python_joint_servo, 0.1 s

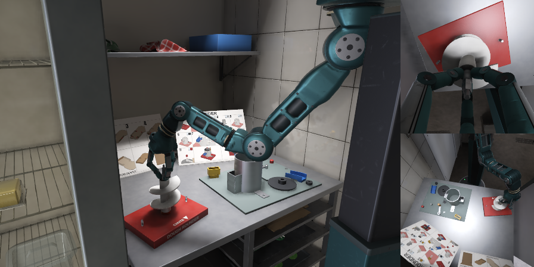R joints -54 30 86 12 -78 163, 372 433 185, 1 1 -100, -31 -95 -1, 13, tips 0 -15 152, 13 8 152, -12 7 152. Torso joints 793. Base. Camera -501 546 601, 92 -26 -29, -27 -96 -1
arm.servo_j([-0.934, 0.527, 1.505, 0.209, -1.353, 2.850])
arm.gripper.move(0.013)
arm.move_thumb(0.000, -0.015, 0.152)
arm.move_index(0.013, 0.008, 0.152)
arm.move_middle(-0.012, 0.007, 0.152)
torso.move(0.793)
base.move(0.000, 0.000, 0.000)

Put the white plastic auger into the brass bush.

arm.servo_j([-0.934, 0.530, 1.512, 0.208, -1.363, 2.852])
arm.gripper.move(0.015)
arm.move_thumb(0.000, -0.017, 0.151)
arm.move_index(0.014, 0.009, 0.151)
arm.move_middle(-0.013, 0.008, 0.151)
